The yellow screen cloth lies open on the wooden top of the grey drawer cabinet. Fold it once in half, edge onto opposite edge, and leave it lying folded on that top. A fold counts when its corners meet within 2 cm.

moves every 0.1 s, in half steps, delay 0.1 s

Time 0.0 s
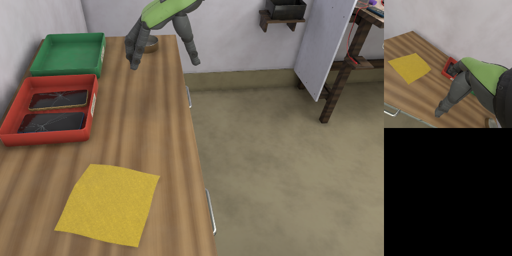C544 R494575373500600500401500489096t515488623i521606624m504606625r487607622e567474378

hold
Rm500498500
Ri498500500m500481499r500489501
Ri496500500m500456485r500458494
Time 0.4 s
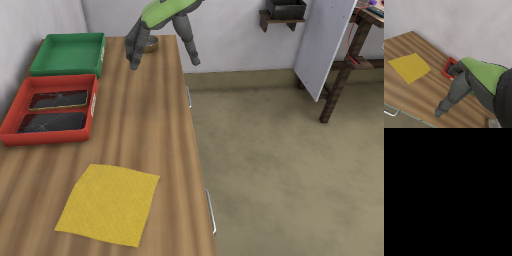C544 R494575373500600500401500489096t515488623i521606624m504601625r487604622e567474378

Ri495500500m502445462r502437467
Rm502459456r503450448
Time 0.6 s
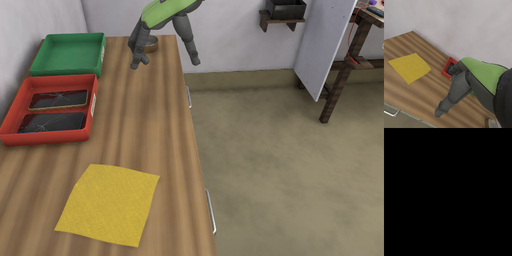C544 R494575373500600500401500489076t515488623i517605624m505552599r488550602e567474379

Ri498500500m502483469r502478458
Rr501496479
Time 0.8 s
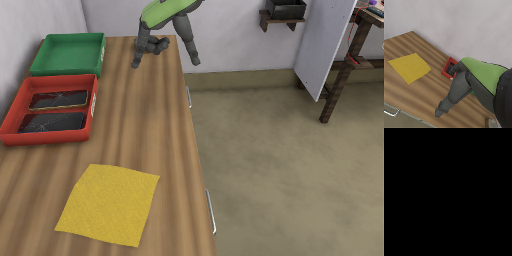C544 R494575373500600500401500489071t515488623i516605624m506544579r490540573e567474378

Rm500499494r500499493
Rm500500496r500500495
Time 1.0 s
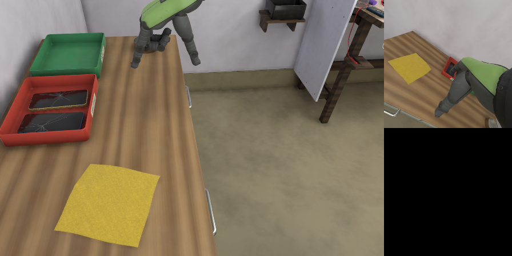C544 R494575373500600500401500489072t515488623i515605624m506543576r490539569e567474378

R520496513495502505500
R548492532485502513500r500501498
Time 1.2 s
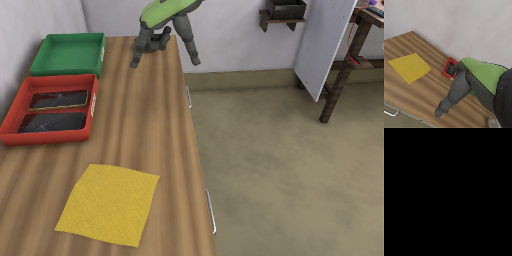C544 R496575374498600497401497490072t515488623i515606624m506544575r490540567e569474381

R567492539477504519500
R568498526474502525500
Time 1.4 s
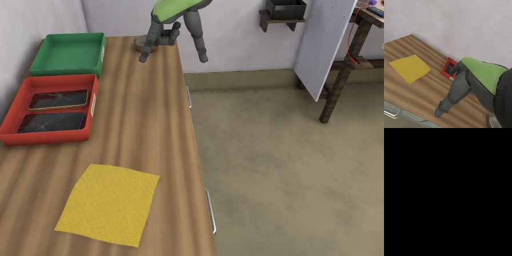C544 R501574377492599491401491491072t515488623i515606624m506544575r490540566e580477393

R557504503475502527500
R543506484477502527500
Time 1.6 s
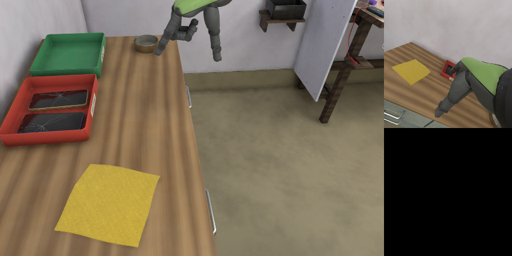C544 R507574378482597482402480494072t515488623i515606624m506544575r490540566e594486403

R531506472477504527500
R524508469479506528500
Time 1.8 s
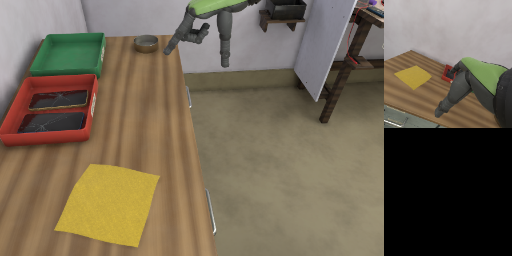C544 R510574375472592474405470497072t515488623i515606624m506544575r490540566e605498409

R517510465480508530500
R507512461480510530500
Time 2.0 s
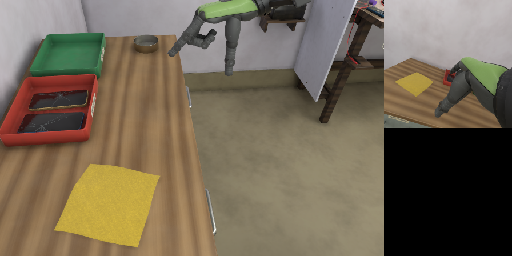C544 R512575370458585468410457503072t515488623i515606624m506544575r490540566e614513411

R498516456483516529500
R489522452484520525500
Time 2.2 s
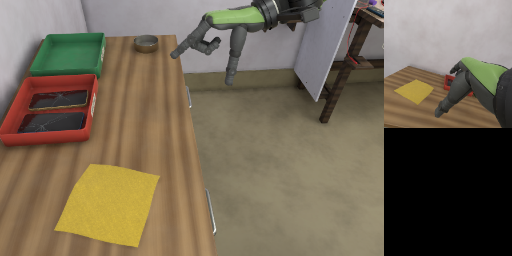C544 R511577365448578466415449512072t515488623i515606624m506544575r490540566e621530408

R481530448487524521500
R474538444489526514500
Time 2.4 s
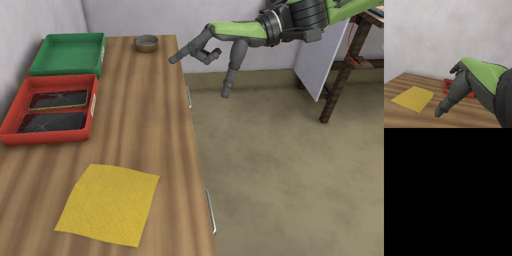C544 R509579362442574467419445519072t515488623i515606624m506544575r490540566e625549400

R468546437490528506500
R460556427495526495500
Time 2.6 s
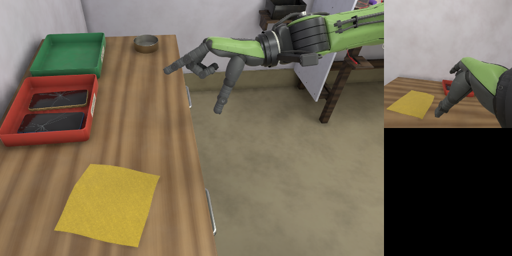C544 R506583356436571470423443529072t515488623i515606624m506544575r490540566e625566387

R455562419500522484500
R456564416502514474500
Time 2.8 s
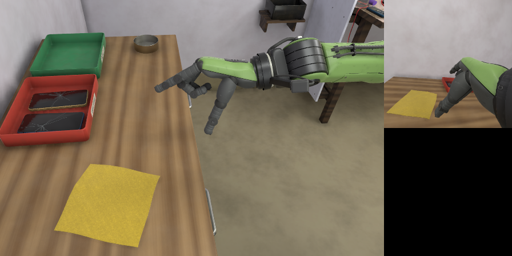C544 R499592345440576476422450537072t515488623i515606624m506544575r490540566e620579369

R463560421507506469500
R473554432510500465500
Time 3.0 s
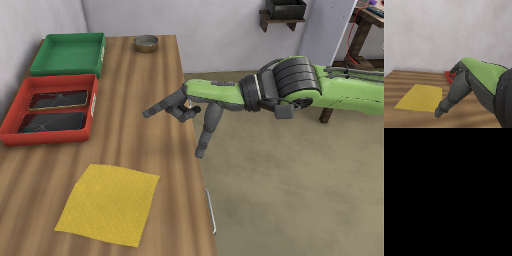C544 R497597339446581479418456537072t515488623i515606624m506544575r490540566e614584355

R478546445510496465500
R482542455512494466500
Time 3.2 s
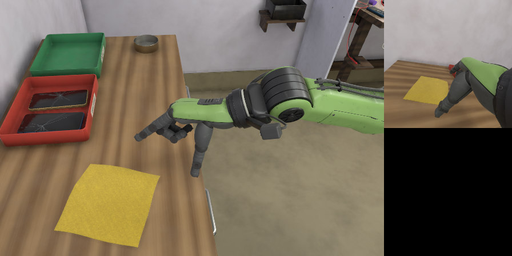C544 R494603332460590482412468534072t515488623i515606624m506544575r490540566e608586346

R486540464512492466500
R489536471512490466500
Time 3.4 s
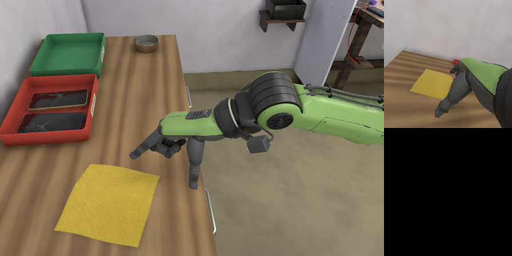C544 R493607329469594484408475531072t515488623i515606624m506544575r490540566e602585341

R491536475510490465500
R493536478508490465500
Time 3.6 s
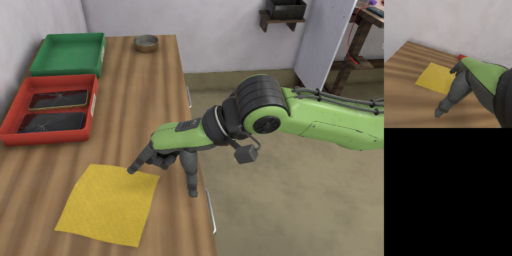C544 R493611327482597487405486526072t515488623i515606624m506544575r490540566e597584337

R496536481506492465500
R499534485506492466500
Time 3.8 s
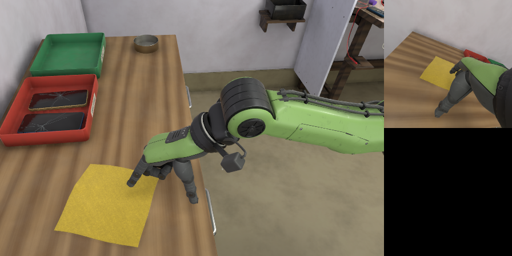C544 R493616324498599490403501522072t515488623i515606624m506544575r490540566e591582334

R500524490506492477500
R501510494503496488500
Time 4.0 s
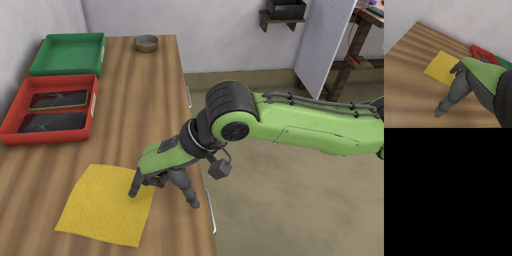C544 R493618324505599491402507520072t515488623i515606624m506544575r490540566e587580332

hold
hold
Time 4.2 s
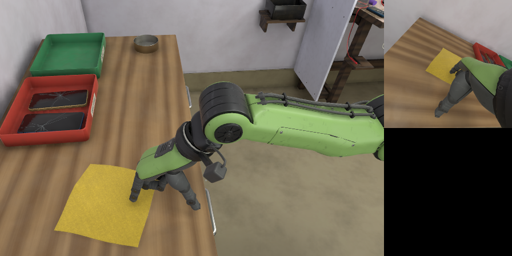C544 R494618323507599491402508520072t515488623i515606624m506544575r490540566e587580332

hold
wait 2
R501504502
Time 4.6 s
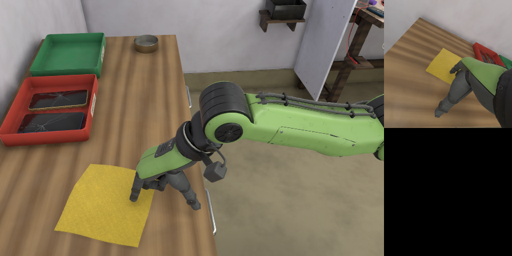C544 R494618323507599491402508520072t515488623i515606624m506544575r490540566e587580332

R501510502500500502500
R501512502
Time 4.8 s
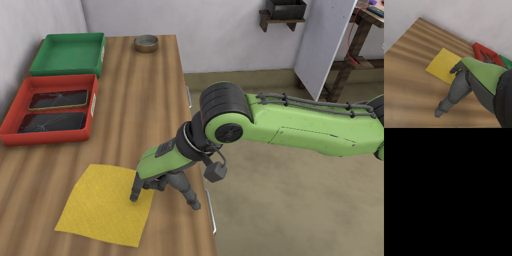C544 R494619324506599491402508520072t515488623i515606624m506544575r490540566e587580332

R500512500
R500512500
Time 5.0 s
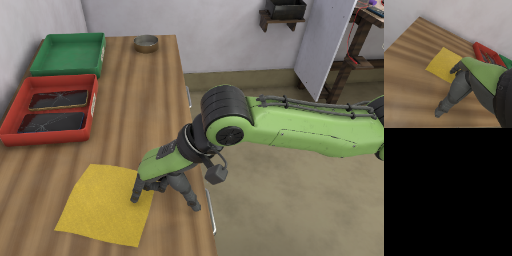C544 R494621324506599491402507520072t515488623i515606624m506544575r490540566e588580332

R502512500
R501510502
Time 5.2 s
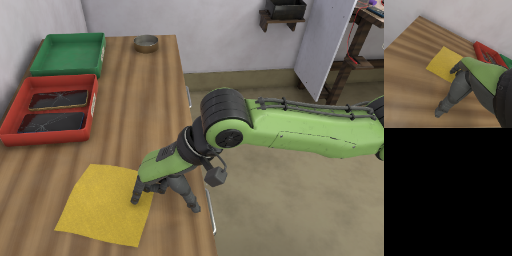C544 R494622324506599491402508520072t515488623i515606624m506544575r490540566e588580332

R500510502
R500512502
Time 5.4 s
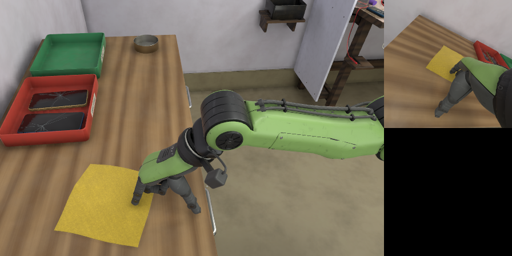C544 R494622324506599491402507520072t515488623i515606624m506544575r490540566e588580332

R500512500
R500512500
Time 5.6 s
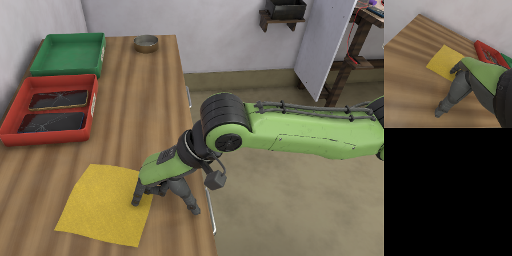C544 R494624324506599491402507520072t515488623i515606624m506544575r490540566e588580332

R502512500
R502516500
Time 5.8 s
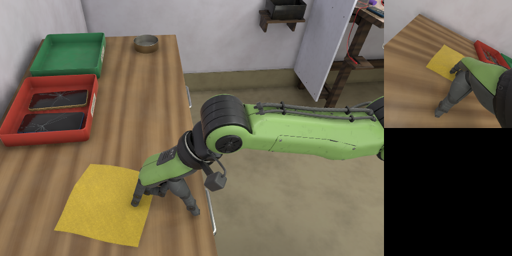C544 R494624324504599491402506520072t515488623i515606624m506544575r490540566e588580332

R498502500500500500500
R500500500500500498500
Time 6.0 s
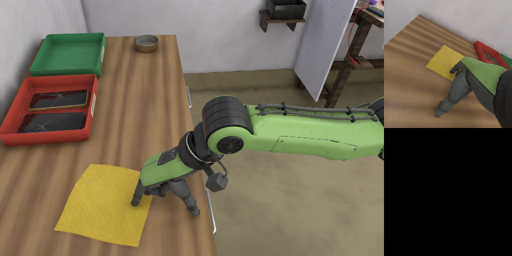C544 R494624324504600491402505520072t515488623i515606624m506544575r490540566e589581333

hold
hold
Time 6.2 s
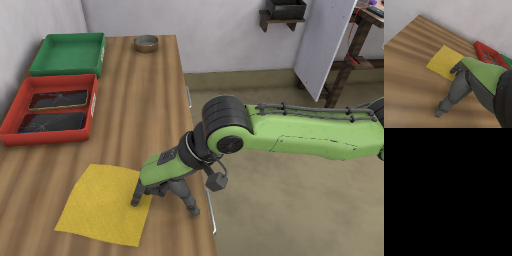C544 R494624324504600491402506520072t515488623i515606624m506544575r490540566e589581333

hold
hold
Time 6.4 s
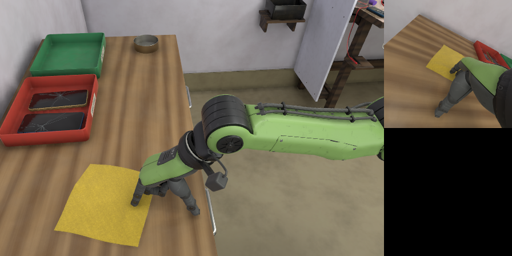C544 R494624324504600491402506520072t515488623i515606623m506544575r490540566e588581333

R502504499
R508508502
R515508508504494499500
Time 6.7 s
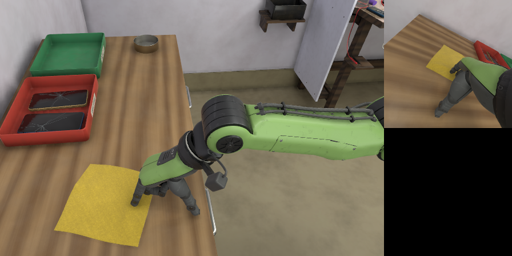C544 R494624324504600491402506520073t515488623i515607623m506544575r490540566e589581333

R523508514509490498500i499497501
R530506520511488496500
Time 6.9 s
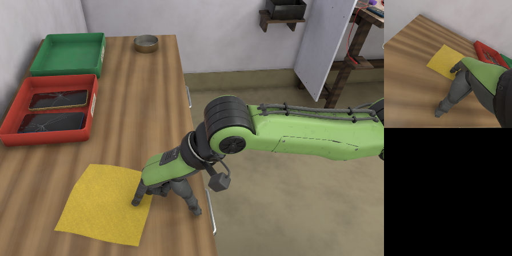C544 R495624325504600494402505517073t515488623i516608623m506544575r490540566e591582334

R534506522513486497500i499496502
R534508522515484499500i499495502
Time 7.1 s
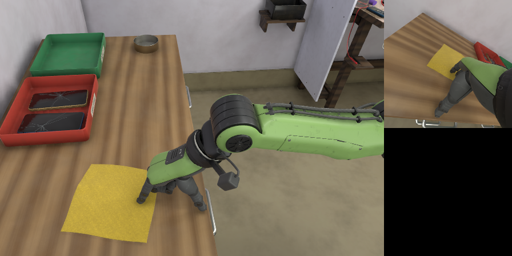C544 R499624328504600498401505513073t515488623i515608623m506544575r490540566e594583335

R534510520514486503500i500496501
R527516517509490514500t500508502i500491503m500500499r500500499
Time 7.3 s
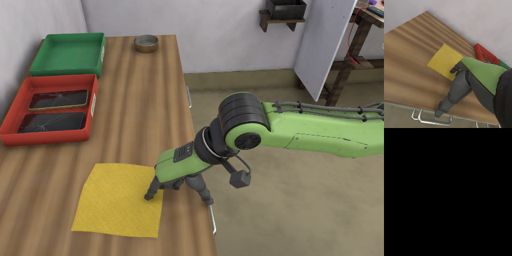C544 R502624330503600504400503508073t515488623i515607623m506544575r490540566e598584337

R520520513503494523500t500517504i501481505m500500497r500500497
R518522512501494529500t500530504i501468505
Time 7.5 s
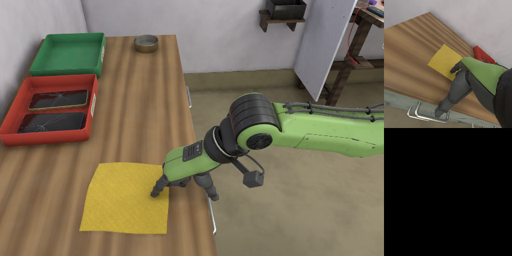C544 R504626332495600506400495504068t515492624i515606623m506544574r490540566e604586339

R517524514501494531500t500500499i500498501m500500501r500500501
R517528514501492531500t500498500i500498501
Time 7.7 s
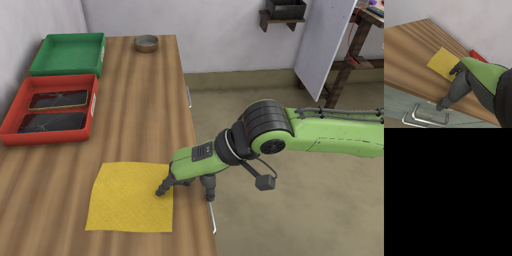C544 R505626333483598506402483502052t515502626i515594627m506544572r490540564e611587341

R515530514499492529500t500511501i501486502m500500499r500501500
R513522513500494525500t501530500i502466502m500500497r500500497
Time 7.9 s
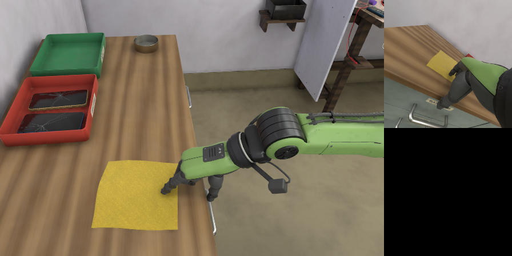C544 R506628334471596505404471499058t515499626i515600626m506544574r490540566e617588343

R513518513500494516500t501534498i502462500r500500497
R514518511502496507500t501530496i502467498m500500497r500500497
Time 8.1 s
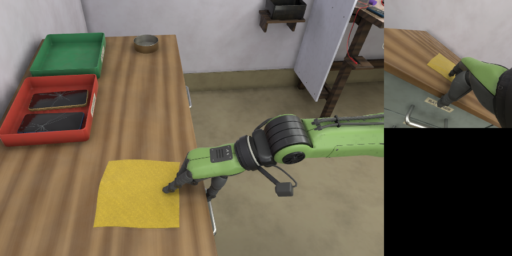C544 R507628335461592504408461497043t517508627i515588628m506544571r490541563e621588345

R506520510504498499500t500530496i502468496m500500497r500500497
R502518511505498495500t499527495i502469495m500500497
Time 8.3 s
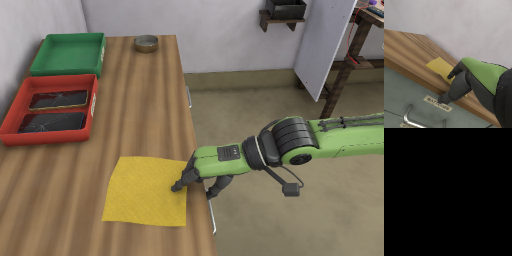C544 R508628336457590504410457495035t519514627i515584628m506544569r490541561e622588346

R504516511508498494500m500500497r500501497
R505516512508498494500t498527494i503470494m500500497
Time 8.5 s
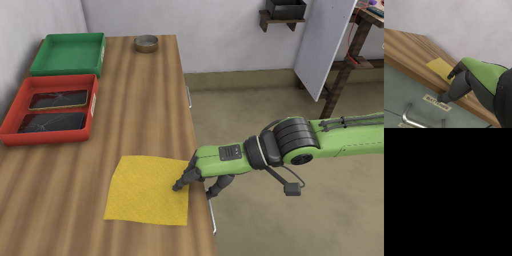C544 R508628337456590505410457493033t520515627i514582628m506544568r490541560e623588347

R506518510505498495500m500500497r500501497
R504520509505498497500t499540487i506461488m500500497
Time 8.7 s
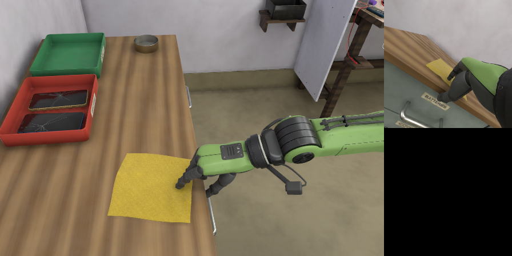C544 R510627338455589507411456491025t520520626i515576627m506544565r490542558e624587348

R502520509505498497500t500544484i507455483r500501498
R502522507505498497500t498532489i502466488m500500501r500500501
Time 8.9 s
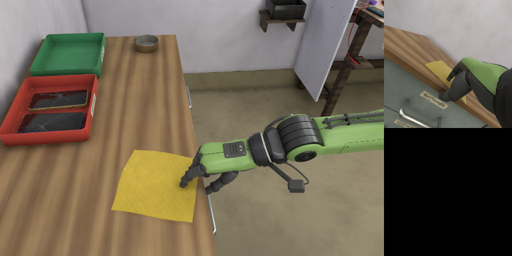C544 R510627339454588508411455490020t520523625i520572627m506544564r490542557e625587349

R501526506505498495500t497512496i498486495m500500506r500499505
R498528510505498497500t498488500i499517501m500500509r500498508
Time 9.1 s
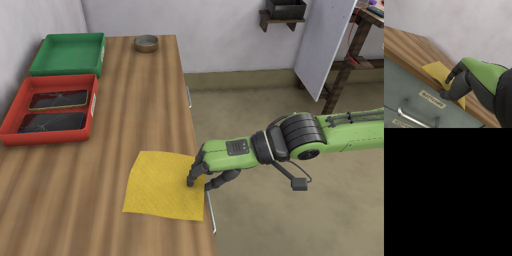C544 R511626339453588508412454488010t517528624i516561624m506544564r490542557e626587350

R499526512505498497500t497495500i499510502m500500507r500499508
R502524511505498497500t497488500i498519502m500500505r500499505
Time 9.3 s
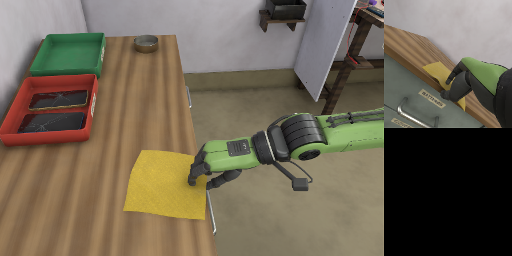C544 R511627340452587509413453487018t516523624i516568624m506544571r490541563e627587350

R504516509504498499500t499496500i499507500
R506510508504498501500t500498500
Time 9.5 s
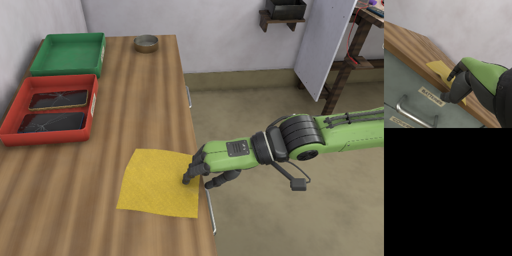C544 R511628341452587510413453485028t515518624i514580626m506543573r490540566e627587351

R507506506503498503500t501503500i501497500
R507502506i501495500
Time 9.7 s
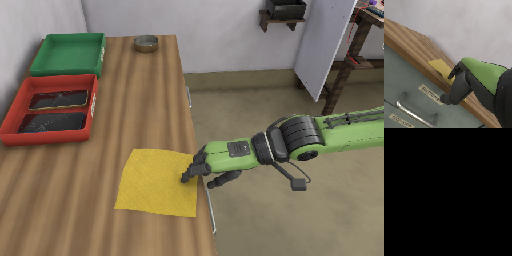C544 R512629342450586510414452484030t515518624i514582625m506543574r490540566e628586352

R507502506501498502500t500505500i501491500
R505500505503498503500i501495500
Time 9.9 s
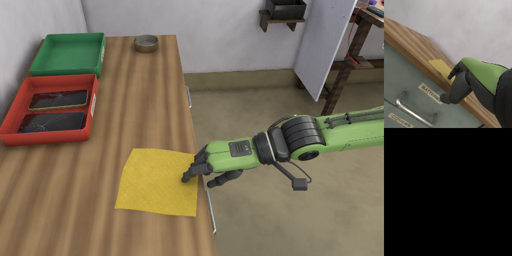C544 R512629342450586510414452483028t515520624i515581625m506543574r490540566e629586352

R503500505503498503500t501514497i502486498m500500497r500500498
R503500505501498502500t500503500i501500500m500500501r500501500
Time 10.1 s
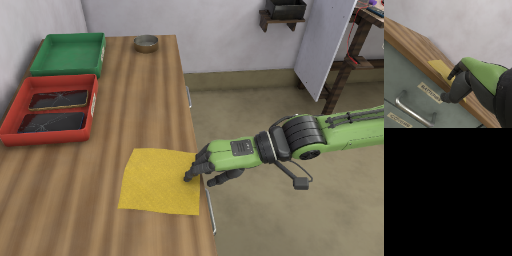C544 R513628343448585511415450481020t515525624i515577625m506543573r490540566e629586353

R505502503501498502500t500501500i500502500m500500501
R505502503501498502500t499498502r500500501
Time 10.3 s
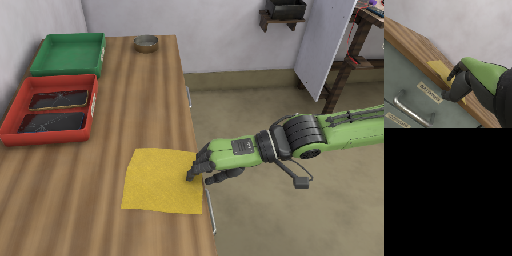C544 R513628343447584511416450481017t516528623i516577625m506543574r490540565e630586354

R503498503501498504500t499501501
R503496503499498504500t500503500
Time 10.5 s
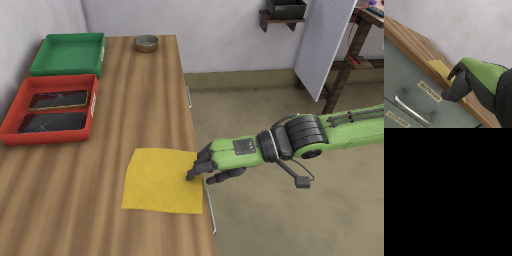C544 R513628344446583511417449480020t515527625i515579625m506543574r490540566e630586354

R505498505t500505500
R505496505497498503500
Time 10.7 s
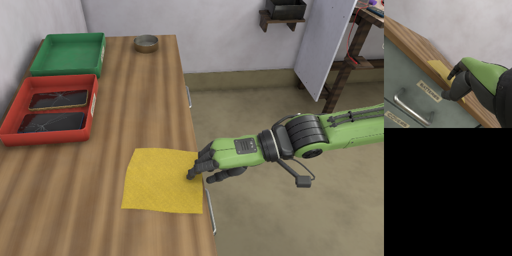C544 R514628344445583510417448480018t515528624i515579625m506543574r490540566e631585355

R505496505t500503500
R505498503497498503500t500504500
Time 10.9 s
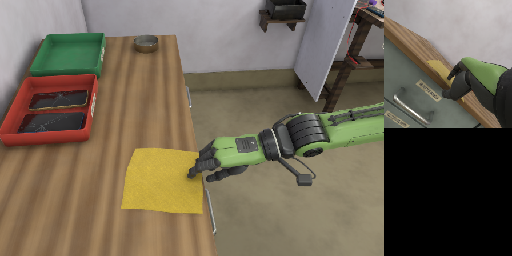C544 R514628345444582509418447480015t515531625i515579625m506543574r490540566e632585356

R505496503497498503500t500504500
R505496505497498503500
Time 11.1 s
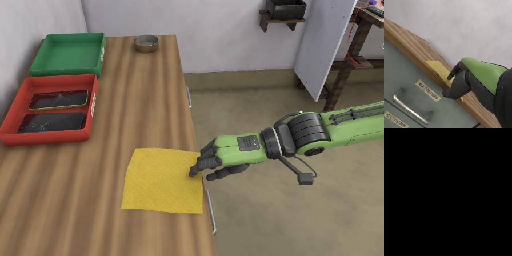C544 R515627345443582508419445480013t515533625i515579625m506543574r490540566e633585357

R505496505497498503500t500503499i500495500
R505498503t501514495i501483498m500500498r500500498
